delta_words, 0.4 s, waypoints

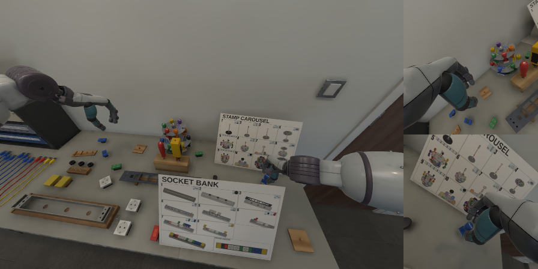R 332 601 362, 0 100 -1, 17 1 98, 33, tips 21 31 153, 34 84 155, 9 84 154. L -432 374 494, 0 100 0, -33 0 -94, 36, tips 21 -30 153, 34 -86 155, 9 -86 155. Base. Head 0 42. Camera 1458, 0 67 74, 100 0 0

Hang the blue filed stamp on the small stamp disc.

R down 3 tipaway 0 open 1t500499500i500500500m500500500 L right 0 open 1t500500500i499499500m500501500 B500500500
